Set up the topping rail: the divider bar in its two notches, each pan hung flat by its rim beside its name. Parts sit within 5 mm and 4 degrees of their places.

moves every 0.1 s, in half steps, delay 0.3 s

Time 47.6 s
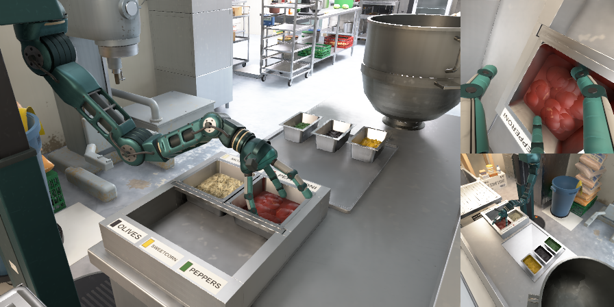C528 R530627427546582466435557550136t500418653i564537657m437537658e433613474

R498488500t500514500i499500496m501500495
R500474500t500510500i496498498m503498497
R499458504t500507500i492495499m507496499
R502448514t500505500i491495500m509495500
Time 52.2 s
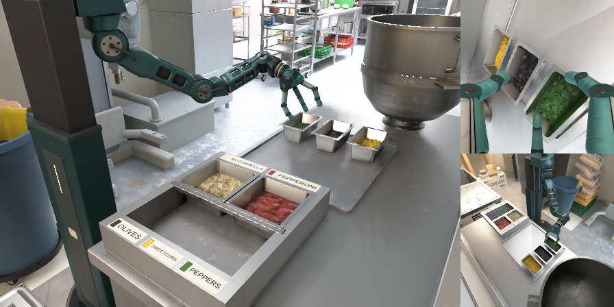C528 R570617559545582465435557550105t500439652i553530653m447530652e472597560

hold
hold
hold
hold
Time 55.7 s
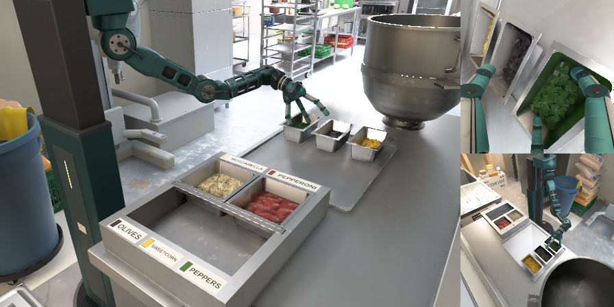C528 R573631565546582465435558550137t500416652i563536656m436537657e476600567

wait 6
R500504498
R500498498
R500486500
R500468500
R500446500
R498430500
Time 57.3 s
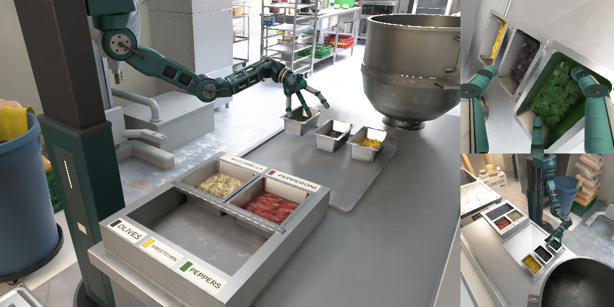C528 R574622564546582465435558549135t500420652i563537656m436537657e476598567

R495464398
R494480390
R494492390
R494498392
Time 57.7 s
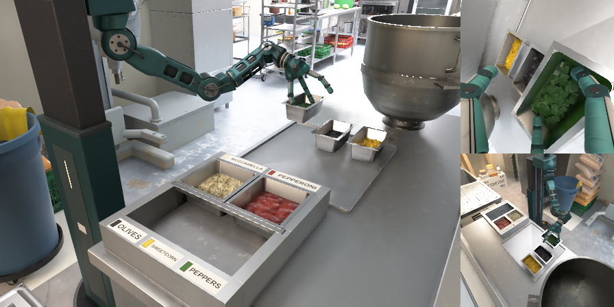C528 R573606555546582465435558549135t500420652i563536656m436537657e479597563

R492498392
R492498390
R492498390
R492500390
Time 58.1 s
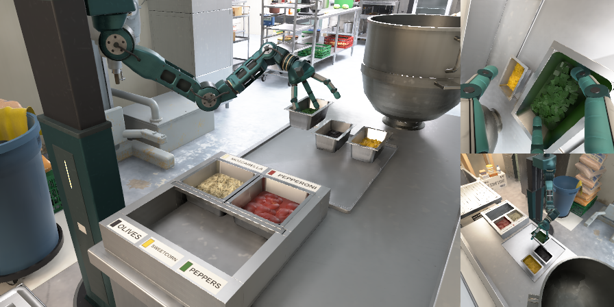C528 R572604531546582465435558549135t500420652i563537656m436537657e479602550

R494500390
R494500392
R492498392
R492498394
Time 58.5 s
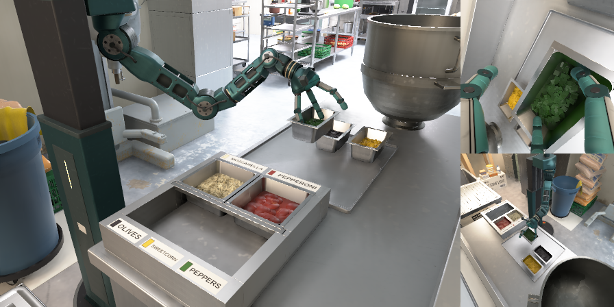C528 R571604506546582465435558549135t500420652i563537656m436537657e478604536

R494498406
R494498420
R496496445
R497496463
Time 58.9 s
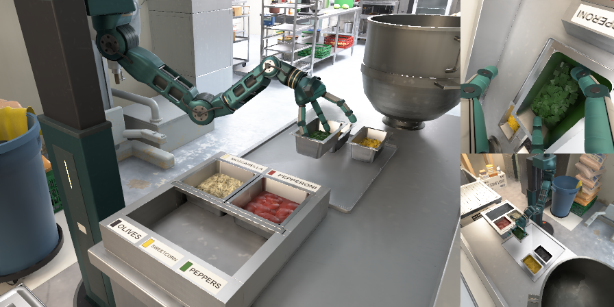C528 R570605482546582465435558549135t500420652i563537656m436537657e478603523

R498496484
R497498495
hold
hold
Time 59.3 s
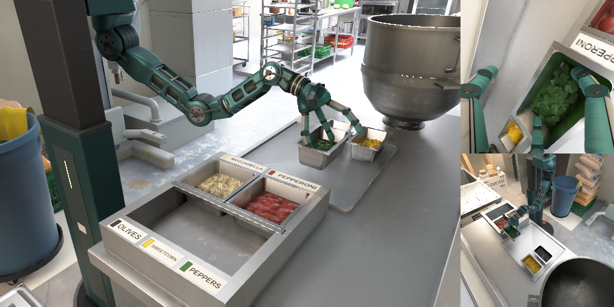C528 R570605468546582465435558549135t500420652i563537656m436537657e477601515

hold
hold
R498496502500498502500
R497496504
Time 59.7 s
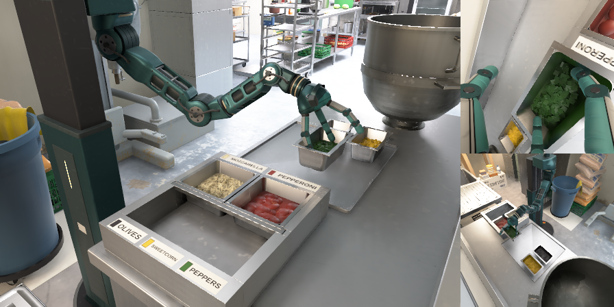C528 R570605468546582465435558549135t500420652i563537656m436537657e477601515

hold
hold
hold
B498500500
B491500500
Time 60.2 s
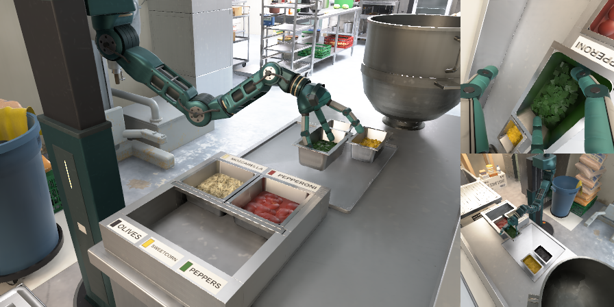C528 R570605468546582465434558549135t500420652i563537656m436537657e477601515

B481500500
B471500500
B463500500
B455500500
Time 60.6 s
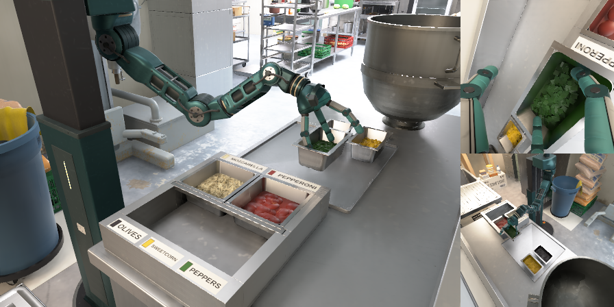C528 R569605467546582465434557548135t500420652i563537656m436537657e476601514

B447500500
B442500500
B437500499
B434500499
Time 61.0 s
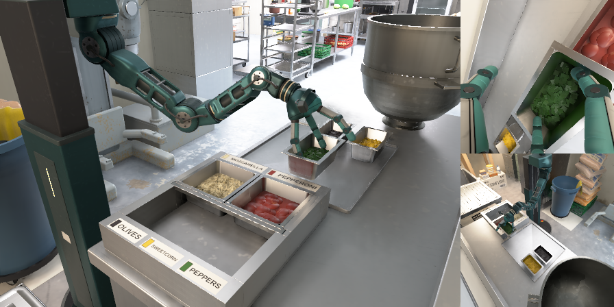C528 R559605454546582465434557549135t500420652i563537656m436537657e467601501

B433500500
B433500500
B434500500
B436500500
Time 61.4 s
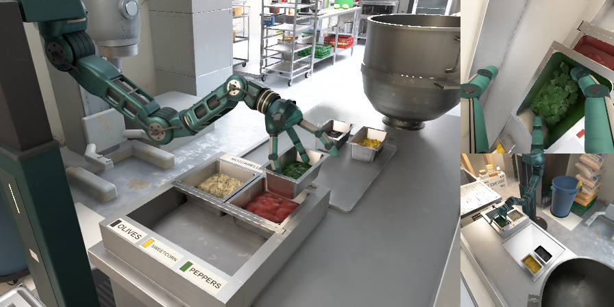C528 R543605432546582465434557549135t500420652i563537656m436537657e450601480

B441500500
B447500499
B454500499
B462500500
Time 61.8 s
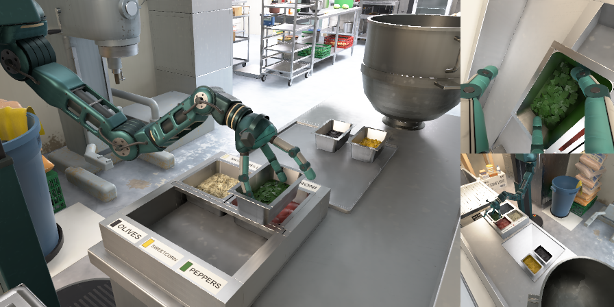C528 R525605409546582465434557549135t500420652i563537656m436537657e433601456

B470500500
B479500500
B489500500
hold
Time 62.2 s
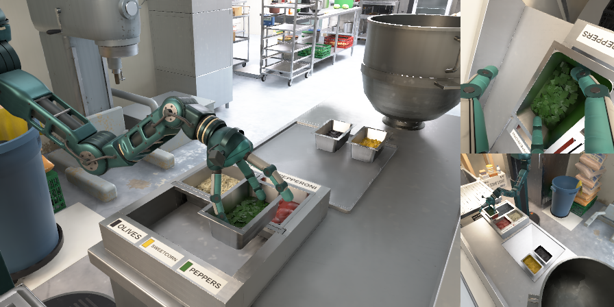C528 R512605392546582465434557549135t500420652i563537656m436537657e420601440

hold
hold
hold
hold
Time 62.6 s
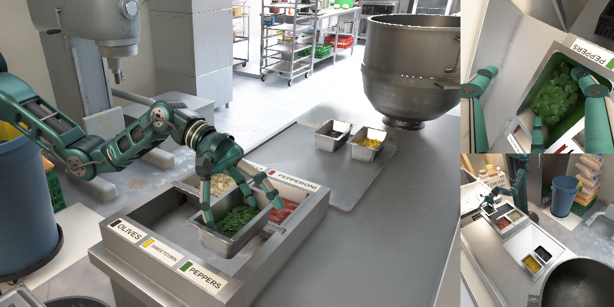C528 R508605387546582465434557549135t500420652i563537656m436537657e416601435

R496508497
R498522498502502500500
R498538498
R498546498500500498500
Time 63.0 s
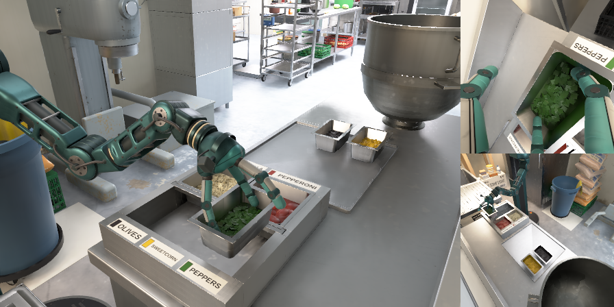C528 R509605387546582465434557549135t500420652i563537656m436537657e417601435

R496552499
R496552499
R500544502
R500534502
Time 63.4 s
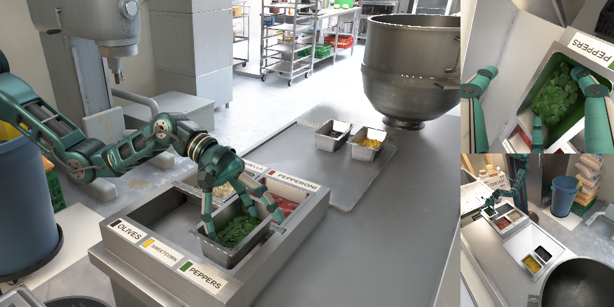C528 R509613387546582465435557550135t500420652i563537656m436537657e414604435

R500524502
R498518502
R498510502
R498506502
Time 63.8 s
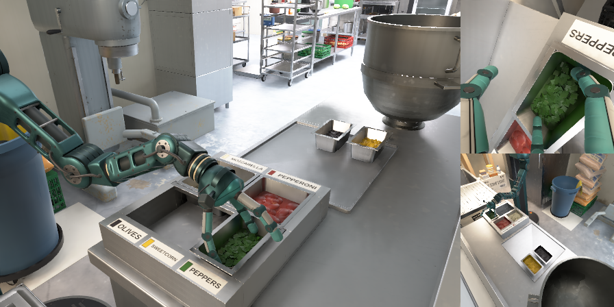C528 R509623387546582465435558549135t500420652i563537656m436537657e411608436

hold
hold
Rt500508500i504502496m495503496
R500500500t500514500i499500496m500500496
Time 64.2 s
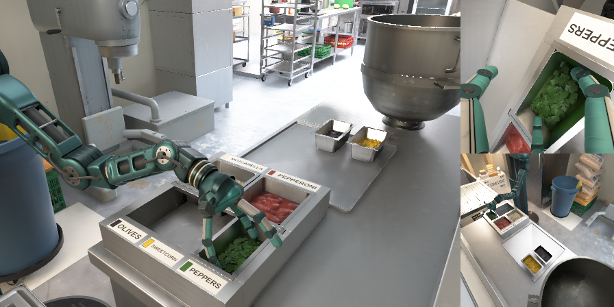C528 R509626387546581465435558549135t500420652i563537656m436537657e411609437

R500492500t500514500i498499496m501499496
R500480500t500510500i494497498m505497498
R498466500t500506500i492495499m508496499
R501460496t500505500i496498500m509495500
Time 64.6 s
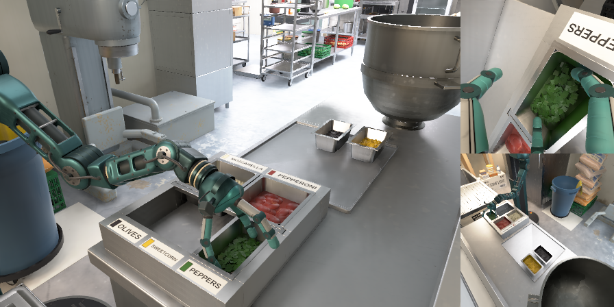C528 R509627387546582465435557550127t500430652i562536654m437536654e411608437

R505460481i495497500m504498500
R512464463t500498500m503498500
R515482452t500499500
R514498449t500501500
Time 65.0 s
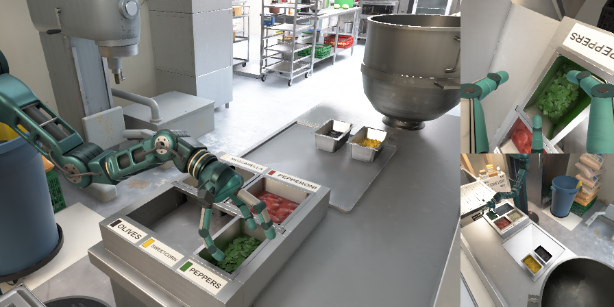C528 R509619386546582465435558549110t500438652i556532652m445532653e412607436

R510504461502500500500t500505500i492495500m508496500
R508502475t500501500i499500500m501500500
R503502490
R500500498t500499500
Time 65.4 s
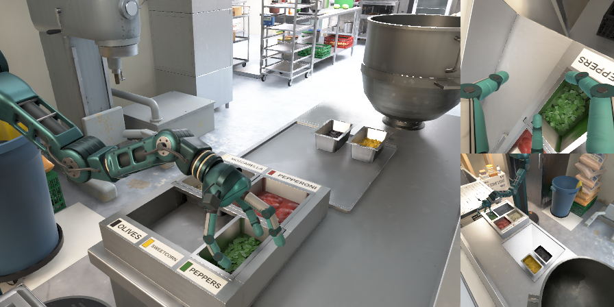C528 R512616376546582466435557550106t500438652i553531652m447531653e416600430

hold
hold
hold
hold
R500500498
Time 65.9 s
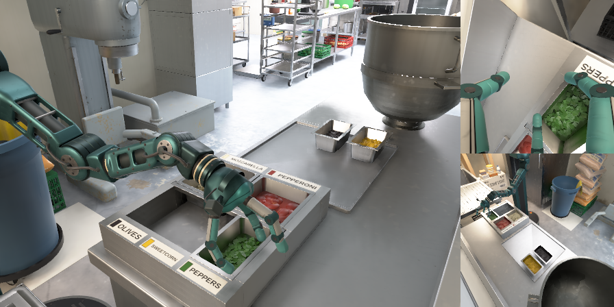C528 R513617374546582466435557550104t500439652i552530652m448530653e417597428

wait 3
B501500500
B505500500
B512500500
B518500500
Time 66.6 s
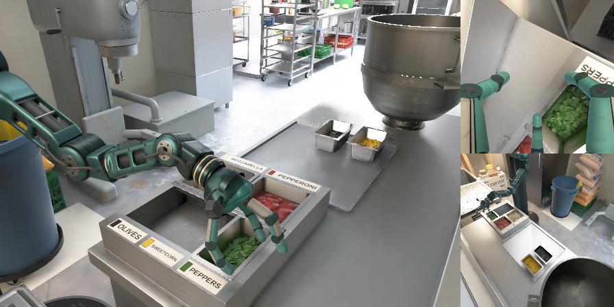C528 R513617373546582466435557550104t500439652i552530652m448530653e417597428

B524500501
B530500501
R502500502 B536500501
B540500500
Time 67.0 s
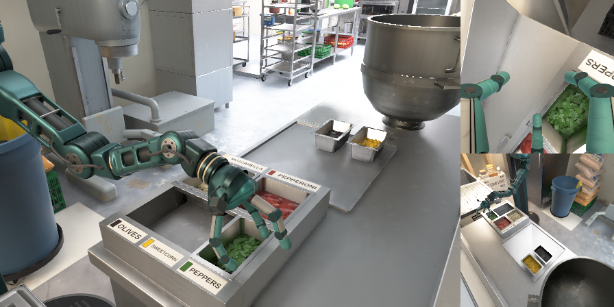C528 R515617377546582466435557550104t500439652i552530652m448530653e419597432

B545500501
B550500501
B555500501
B558500501
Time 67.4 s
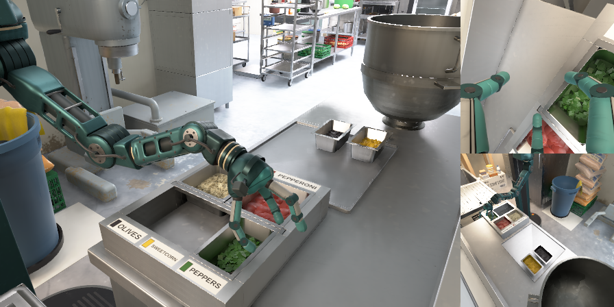C528 R525617389546582466435557550104t500439652i552530652m448530653e429597444

B562500501
B565500501
B567500501
B569500501
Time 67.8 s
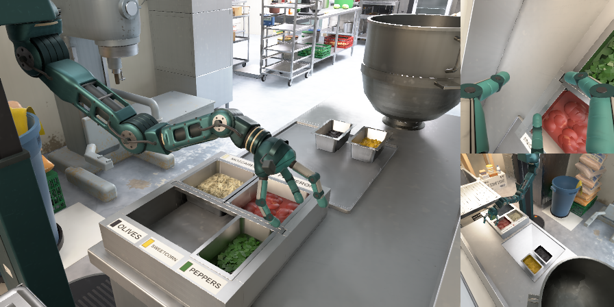C528 R539617409546582466435557550104t500439652i552530652m448530653e443597463

B571500501
B572500501
B572500501
B572500501
